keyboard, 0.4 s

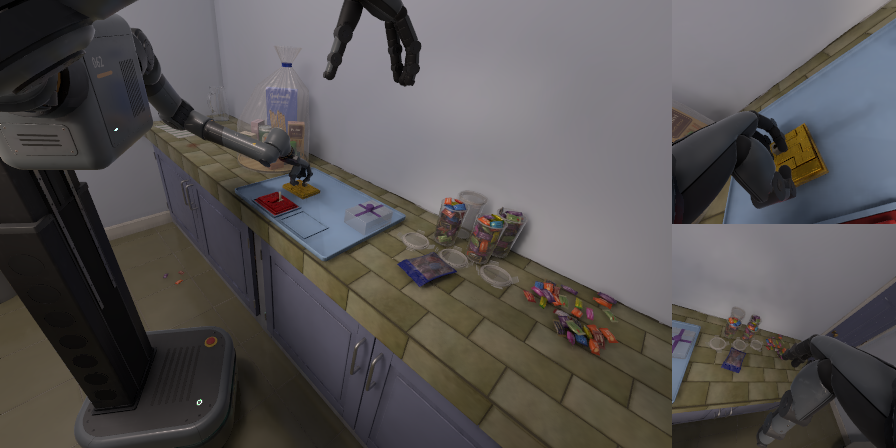R 52 53 524, 1 100 0, 98 -1 18, 96, tips 17 -11 123, 29 104 124, 6 105 125, -18 105 121. L -104 537 1120, -1 100 1, -59 0 -81, 9, tips 17 -29 108, 26 -64 109, 6 -44 75, -13 -40 67. Base. Camera 1345, 4 54 84, 100 -8 0

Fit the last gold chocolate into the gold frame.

L> d13 r10 w40 e11 z2 thumb 0 1 0 index 0 -1 0
